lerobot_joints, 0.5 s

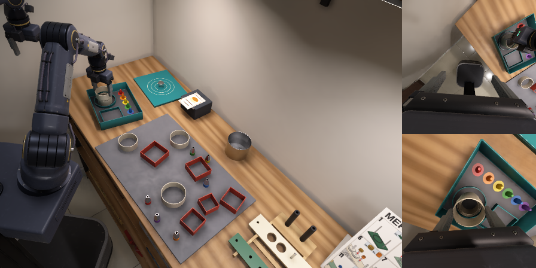R joints -21 56 -25 74 1 55 20, 577 -153 932, 0 0 -100, -26 -97 0, 73. L joints -29 30 0 79 -18 81 33, 472 58 1154, 0 0 -100, 0 -100 0, 110. Torso joints 574. Base. Camera -399 -638 1791, 68 -1 -73, 11 -99 12
{"right_j1.pos": -20.7, "right_j2.pos": 56.0, "right_j3.pos": -25.5, "right_j4.pos": 74.1, "right_j5.pos": 1.0, "right_j6.pos": 54.8, "right_j7.pos": 19.6, "right_grip.pos": 66, "left_j1.pos": -28.5, "left_j2.pos": 30.5, "left_j3.pos": -0.2, "left_j4.pos": 78.9, "left_j5.pos": -17.7, "left_j6.pos": 80.9, "left_j7.pos": 32.8, "left_grip.pos": 100, "t1.pos": 574.3, "forward.pos": 0.0, "left.pos": 0.0, "turn_left.pos": 0.0}

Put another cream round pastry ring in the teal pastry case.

{"right_j1.pos": -19.0, "right_j2.pos": 59.3, "right_j3.pos": -24.8, "right_j4.pos": 74.5, "right_j5.pos": 1.4, "right_j6.pos": 50.7, "right_j7.pos": 19.3, "right_grip.pos": 63, "left_j1.pos": -28.6, "left_j2.pos": 30.4, "left_j3.pos": -0.2, "left_j4.pos": 78.9, "left_j5.pos": -17.7, "left_j6.pos": 80.9, "left_j7.pos": 32.8, "left_grip.pos": 100, "t1.pos": 574.4, "forward.pos": 0.2, "left.pos": 0.1, "turn_left.pos": 0.0}
